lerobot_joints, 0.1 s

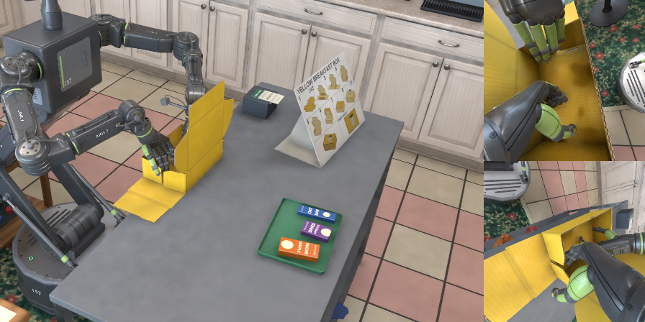R joints 65 39 -62 106 67 -78 -59, 511 -125 897, 56 -23 -79, -22 89 -41, 60, tips 15 7 124, 21 83 125, 6 81 124, -13 108 121, -28 105 102. L joints 86 22 -96 79 91 -67 -11, 507 58 849, -15 34 -93, -35 86 38, 51, tips 15 -13 124, 21 -78 126, 4 -81 125, -12 -81 122, -28 -83 110. Torso joints 375. Base. Camera 1255 -1318 1946, -30 76 -58, 90 42 8
{"right_j1.pos": 64.6, "right_j2.pos": 38.7, "right_j3.pos": -62.4, "right_j4.pos": 105.9, "right_j5.pos": 67.4, "right_j6.pos": -77.8, "right_j7.pos": -59.1, "right_grip.pos": 62, "right_thumb_x.pos": 14.9, "right_thumb_y.pos": 7.2, "right_thumb_z.pos": 123.7, "right_index_x.pos": 21.3, "right_index_y.pos": 83.0, "right_index_z.pos": 124.9, "right_middle_x.pos": 5.9, "right_middle_y.pos": 80.7, "right_middle_z.pos": 124.1, "right_ring_x.pos": -12.6, "right_ring_y.pos": 107.7, "right_ring_z.pos": 121.3, "right_little_x.pos": -28.2, "right_little_y.pos": 105.3, "right_little_z.pos": 101.6, "left_j1.pos": 86.0, "left_j2.pos": 22.2, "left_j3.pos": -95.8, "left_j4.pos": 79.4, "left_j5.pos": 91.0, "left_j6.pos": -67.5, "left_j7.pos": -10.9, "left_grip.pos": 53, "left_thumb_x.pos": 15.0, "left_thumb_y.pos": -13.1, "left_thumb_z.pos": 123.9, "left_index_x.pos": 21.1, "left_index_y.pos": -78.1, "left_index_z.pos": 125.7, "left_middle_x.pos": 4.2, "left_middle_y.pos": -80.5, "left_middle_z.pos": 125.4, "left_ring_x.pos": -12.4, "left_ring_y.pos": -81.1, "left_ring_z.pos": 121.7, "left_little_x.pos": -27.8, "left_little_y.pos": -82.8, "left_little_z.pos": 109.6, "t1.pos": 374.8, "forward.pos": 0.0, "left.pos": 0.0, "turn_left.pos": 0.0}

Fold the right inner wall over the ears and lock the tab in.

{"right_j1.pos": 67.0, "right_j2.pos": 38.6, "right_j3.pos": -59.0, "right_j4.pos": 102.7, "right_j5.pos": 77.2, "right_j6.pos": -82.4, "right_j7.pos": -58.2, "right_grip.pos": 62, "right_thumb_x.pos": 15.0, "right_thumb_y.pos": 9.1, "right_thumb_z.pos": 124.1, "right_index_x.pos": 21.5, "right_index_y.pos": 82.9, "right_index_z.pos": 124.9, "right_middle_x.pos": 4.1, "right_middle_y.pos": 84.2, "right_middle_z.pos": 124.9, "right_ring_x.pos": -12.9, "right_ring_y.pos": 106.9, "right_ring_z.pos": 121.6, "right_little_x.pos": -28.0, "right_little_y.pos": 105.0, "right_little_z.pos": 101.8, "left_j1.pos": 85.6, "left_j2.pos": 21.7, "left_j3.pos": -96.6, "left_j4.pos": 78.7, "left_j5.pos": 90.6, "left_j6.pos": -67.7, "left_j7.pos": -11.0, "left_grip.pos": 63, "left_thumb_x.pos": 14.8, "left_thumb_y.pos": -12.4, "left_thumb_z.pos": 124.1, "left_index_x.pos": 21.1, "left_index_y.pos": -93.1, "left_index_z.pos": 125.6, "left_middle_x.pos": 4.0, "left_middle_y.pos": -83.9, "left_middle_z.pos": 126.1, "left_ring_x.pos": -12.4, "left_ring_y.pos": -81.3, "left_ring_z.pos": 121.6, "left_little_x.pos": -27.8, "left_little_y.pos": -82.6, "left_little_z.pos": 109.6, "t1.pos": 374.5, "forward.pos": 0.2, "left.pos": 0.0, "turn_left.pos": 0.0}
